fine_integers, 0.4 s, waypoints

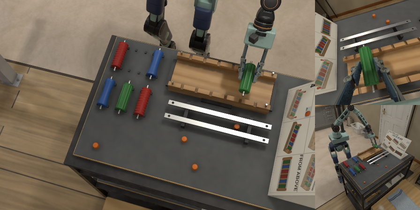R 445 433 142, 62 6 -78, 11 -99 1, 39. Camera 1131 452 1485, -32 -19 -93, -39 92 -6
44526,43281,14182,-29374,-1669,-10225,3872

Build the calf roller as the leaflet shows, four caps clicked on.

44114,48071,11030,-29273,-1745,-10245,1809
